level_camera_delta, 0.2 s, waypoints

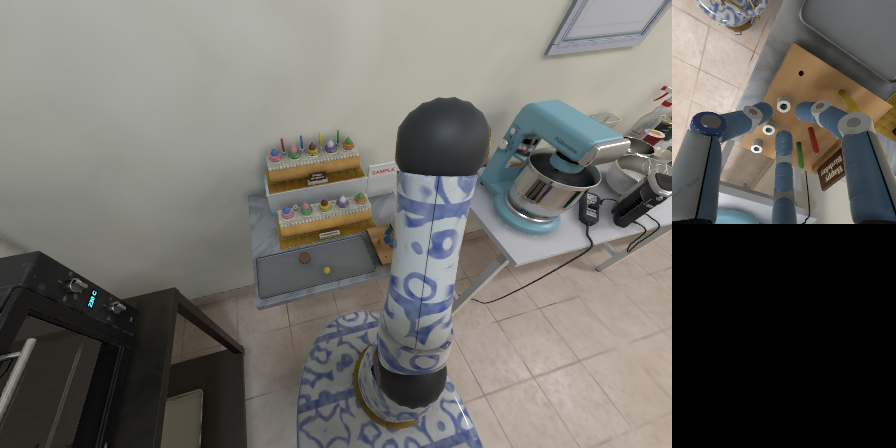R 200 653 441, 0 100 -1, -25 1 97, 26, tips 0 -21 147, 18 10 147, -18 10 147. Base. Head -14 51. Camera 723, 0 78 63, 100 0 0

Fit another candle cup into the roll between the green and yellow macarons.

R500515500500500500499t500500500i500500500m500500500 B500500500 E501500
